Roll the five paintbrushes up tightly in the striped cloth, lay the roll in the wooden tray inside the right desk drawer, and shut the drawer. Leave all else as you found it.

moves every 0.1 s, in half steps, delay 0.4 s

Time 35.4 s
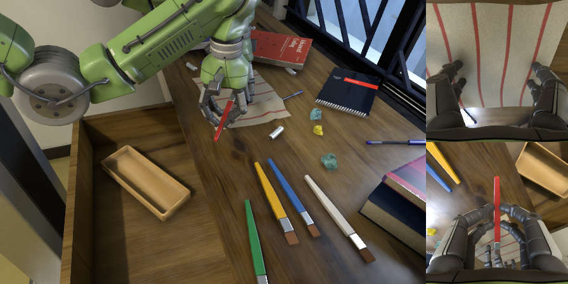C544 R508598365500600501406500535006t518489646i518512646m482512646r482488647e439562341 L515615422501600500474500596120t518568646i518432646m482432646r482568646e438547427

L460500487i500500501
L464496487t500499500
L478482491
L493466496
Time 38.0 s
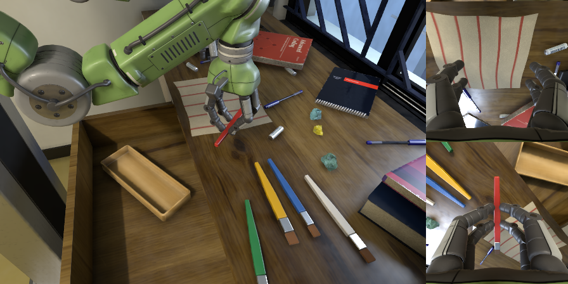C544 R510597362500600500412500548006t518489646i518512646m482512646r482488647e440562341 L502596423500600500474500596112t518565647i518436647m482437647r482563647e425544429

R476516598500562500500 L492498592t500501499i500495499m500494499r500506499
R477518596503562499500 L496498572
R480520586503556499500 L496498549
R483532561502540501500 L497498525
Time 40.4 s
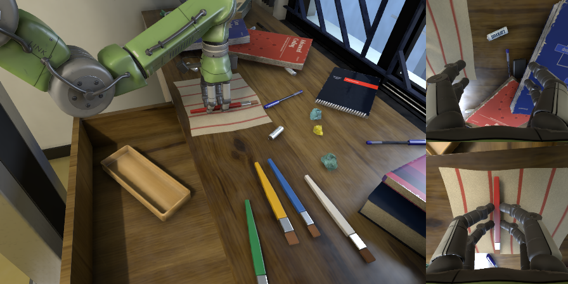C544 R502613398500600500474500597008t518489647i518512647m482513647r482487647e443566351 L500596459501600500474500596111t518563647i518437647m482437647r482563647e426545438

R504454487500492500500t500492500m500507500
R523456458500478500500
R543470430500462500500
R558486410500452500500 L499498497
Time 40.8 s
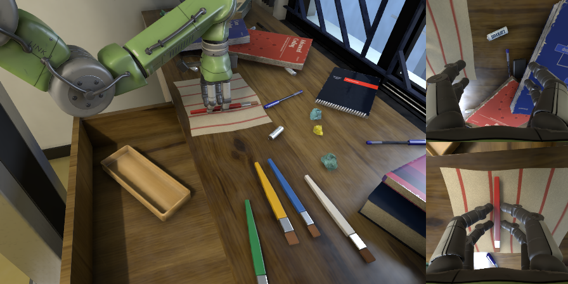C544 R502612398500600500474500597013t518486646i518515646m482515647r482485647e443566351 L500596459501600500474500596111t518563647i518437647m482437647r482563647e426545438

R562496406498448499500
R563500404498446499500
R563500404498446499500
R563500404498446499500
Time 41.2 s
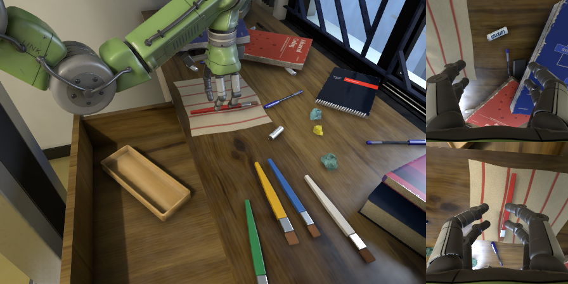C544 R507604390500600501459499591028t518478646i518522647m482522647r482478647e445564349 L500596459501600500474500596111t518563647i518437647m482437647r482563647e426545438

R562500406498446499500
R562500406499448497500
R563500404499448497500
R563500404499446497500
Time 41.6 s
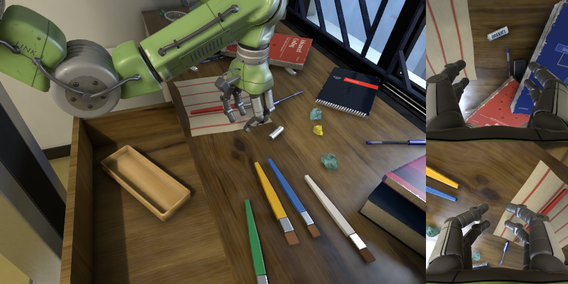C544 R522604367499600501425499566028t518478646i518522647m482522647r482478647e452560344 L500596459501600500474500596111t518563647i518437647m482437647r482563647e426545438

R562498406498446499500
R562498406498446499500
R562498406499446497500
R561498408499448497500
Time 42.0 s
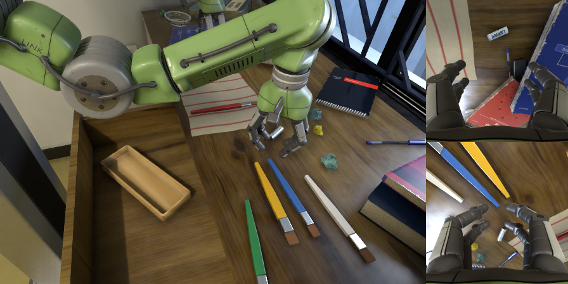C544 R534604350500600501407499537028t518478646i518522647m482522647r482478647e459557340 L500596459501600500474500596111t518563647i518437647m482437647r482563647e426545438

R556500414499452497500
R545498431499460497500
R533498452499472497500
R516498477499486497500
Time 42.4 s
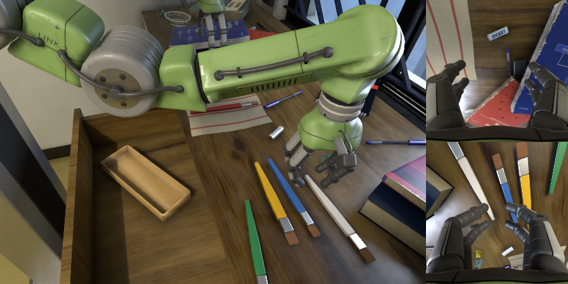C544 R548604329499600501400499498028t518478646i518522647m482522647r482478647e472551333 L500596458501600500474500596111t518563647i518437647m482437647r482563647e426545438

R503496495
hold
hold
hold
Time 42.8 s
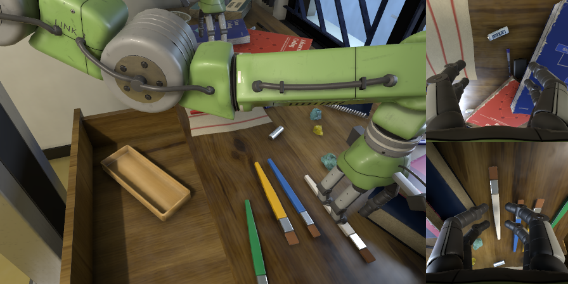C544 R559605313500600501405500468028t518478646i518522647m482522647r482478647e482543325 L500596458501600500474500596111t518563647i518437647m482437647r482563647e426545438

hold
R496500503
hold
R498498504
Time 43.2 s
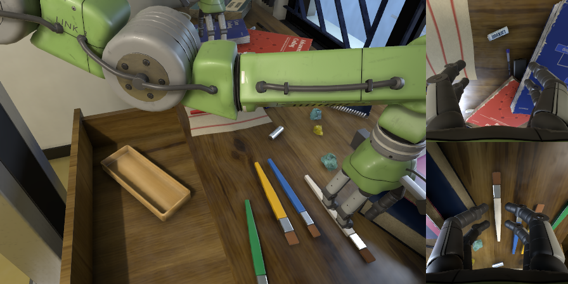C544 R559605313500600500405500468028t518478646i518522647m482522647r482478647e482543326 L500596458501600500474500596111t518563647i518437647m482437647r482563647e426545438

hold
hold
hold
R489502517500498500500
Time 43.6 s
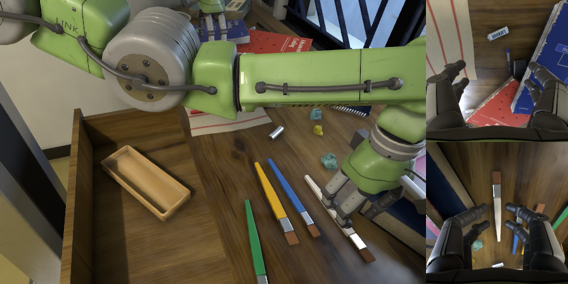C544 R559605313500600500405500468028t518478646i518522647m482522647r482478647e482543326 L500596458500600500474500596111t518563647i518437647m482437647r482563647e426545438

R482508536
R476514553
R474516561
R477522551500498500500
R482526536
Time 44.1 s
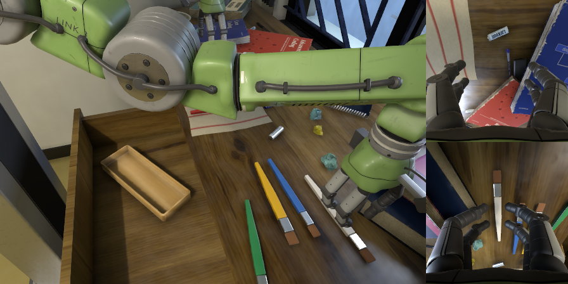C544 R558606316500600501406500467028t518478646i518522647m482522647r482478647e480545327 L500596458500600500474500596111t518563647i518437647m482437647r482563647e426545438

R490528520
R495526506
R498514499
hold
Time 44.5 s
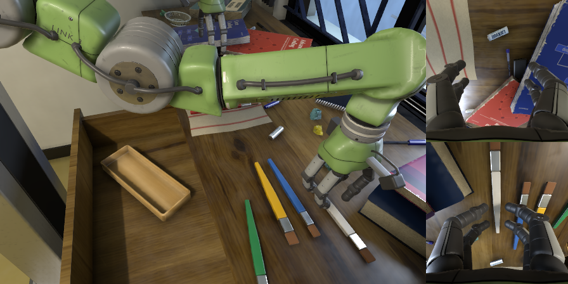C544 R554609326500600500406500466028t518478646i518522647m482522647r482478647e476548331 L500596459500600500474500596111t518563647i518437647m482437647r482563647e426545438

hold
Rt500502500i500498500m500497500r500503500
Rt500504500i500495500m500495500r500505500
Rt500504500r500506500
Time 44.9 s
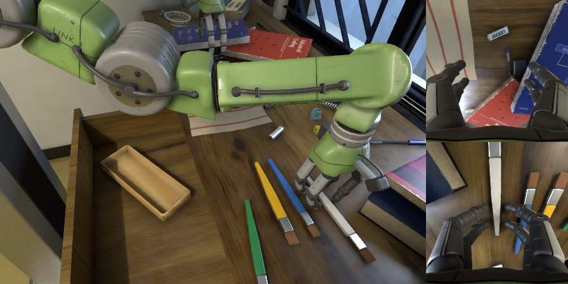C544 R553614328500600500406500466028t518478646i518522646m482522647r482478647e475550332 L500596458501600500474500596111t518563647i518437647m482437647r482563647e426545438

R497500501t500504500i500495500m500495500r500506500
Rt500504500i500495500m500495500r500506500
Rt500504500i500495500m500495500r500506500
Rt500504500i500495500m500495500r500506500
Rt500504500i500495500m500495500r500506500
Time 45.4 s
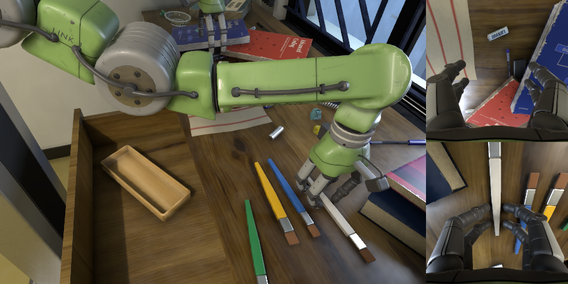C544 R553614328500600500406500466021t518481646i518518646m482518647r482482647e475550332 L500596458501600500474500596111t518563647i518437647m482437647r482563647e426545438

Rt500501500i500498499m500499499r500502499
Rt500504498i500492497m500493497r500508497
Rt500509496i500486494m500487494r500514494
Rt500511495i500483493m500483493r500517492
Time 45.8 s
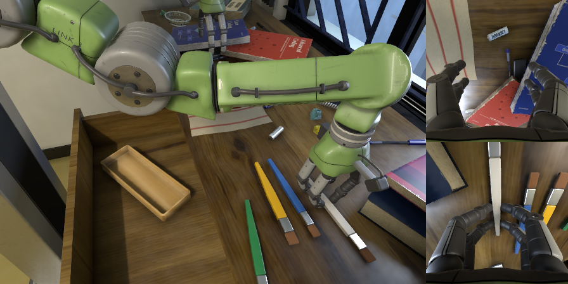C544 R553614328500600500406500466013t518486647i518514647m482513647r482487647e475550332 L500596458501600500474500596111t518563647i518437647m482437647r482563647e426545438

R497496501m500484493
R497476501i500484493
R496452504500502500500
R485438526500516500500
R471440550500530500500
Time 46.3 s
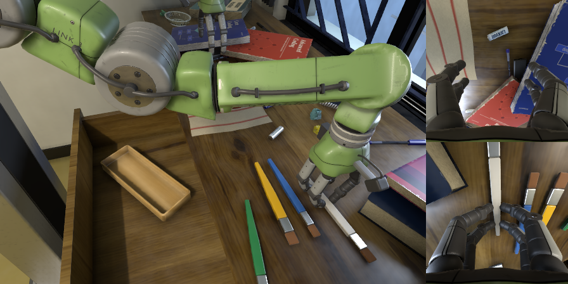C544 R553614328500600500406500466010t518487646i518512646m482511646r482489646e475550332 L500596458500600500474500596111t518563647i518437647m482437647r482563647e426545438

R458462575500542500500
R450486593499552502500
R446500600499558502500
R446502600502558501500
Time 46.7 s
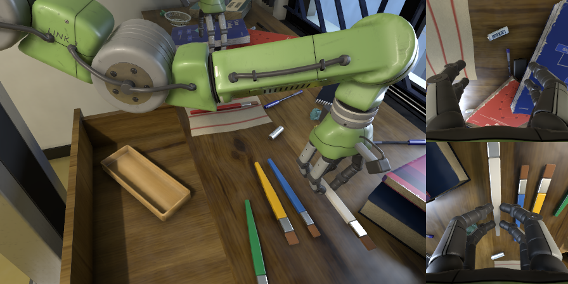C544 R550603333501600500403501476010t518487646i518512646m482511646r482489646e473550335 L500596458500600500474500596111t518563647i518437647m482437647r482563647e426545438

R444502600502558501500
R444502600501558503500
R445502598502556501500
R445502598502556501500
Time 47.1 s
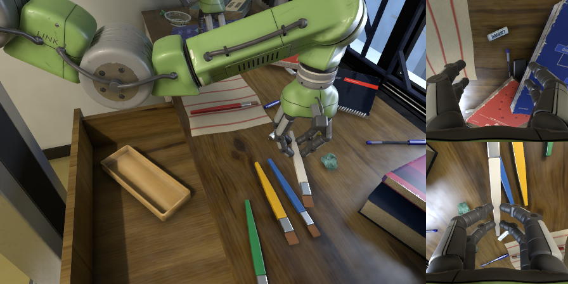C544 R541602351501600500401501511010t518487646i518512646m482511646r482489646e466553340 L500596459500600500474500596111t518563647i518437647m482437647r482563647e426545438

R445502598502558501500
R448502597500558500500
R447502599502558501500
R445502598502556501500
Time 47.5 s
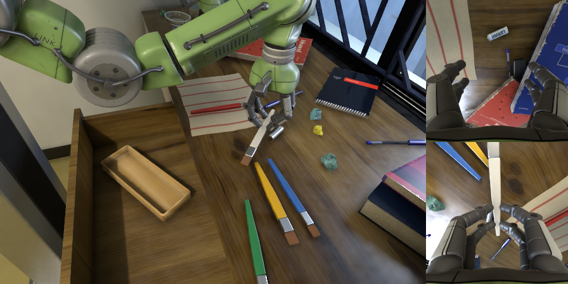C544 R529603372501600500414501551010t518487646i518512646m482511646r482489646e459557347 L500596459500600500474500596111t518563647i518437647m482437647r482563647e426545438

R446502596502556501500
R450508587502552501500
R465522563502538501500
R480538537502524501500
